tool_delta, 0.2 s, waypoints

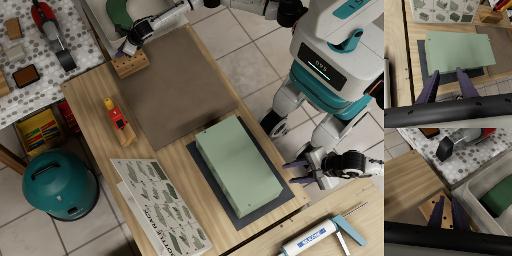R -393 1530 1018, -55 82 15, 26 0 97, 19. L 272 1383 411, -56 82 14, -40 -41 82, 44. Base. Camera 1628, -4 92 39, 100 5 0

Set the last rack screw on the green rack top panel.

R495500517 L500500500
